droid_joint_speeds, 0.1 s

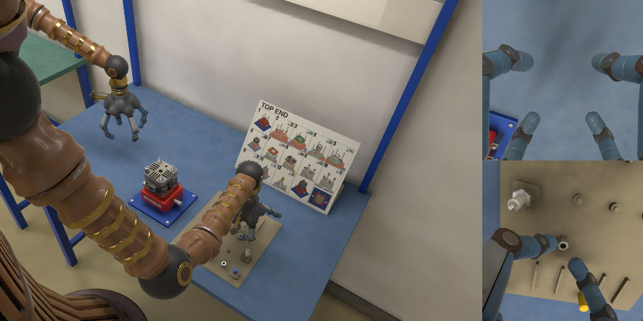R joints 54 27 -85 81 28 -84 -51, 611 -215 46, 0 1 -100, 21 98 1, 27, tips 0 -23 179, 146 0 158, 0 23 179, -146 0 158. L joints 73 70 -129 103 57 -60 -43, 499 396 115, 0 0 -100, -1 100 0, 101, tips 0 60 179, 61 0 179, 0 -60 179, -60 0 179. Torso joints 692. Base. Camera 73 -745 1108, 49 52 -69, 78 -62 9

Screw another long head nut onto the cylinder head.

[-0.04, -0.03, 0.01, -0.18, -0.02, 0.16, -0.04, 0.86, 0.000, 0.000, 0.000, 0.000, 0.000, 0.000, 0.000, 0.000, 0.000, 0.000, 0.000, 0.000, 0.00, 0.00, 0.00, 0.01, 0.00, 0.00, 0.00, 0.48, 0.000, 0.000, 0.000, 0.000, 0.000, 0.000, 0.000, 0.000, 0.000, 0.000, 0.000, 0.000, 0.000, 0.000, 0.000, 0.00]
